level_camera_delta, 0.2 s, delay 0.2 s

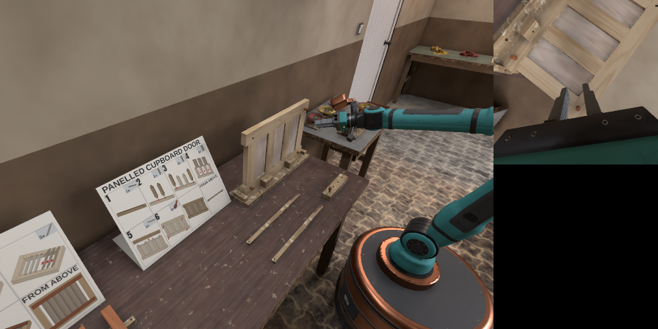R 333 519 1054, -90 30 31, -43 -65 -63, 27. Base. Camera 774, 2 58 82, 100 -3 0

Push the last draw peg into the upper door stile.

R523561411500462448500 B500500500
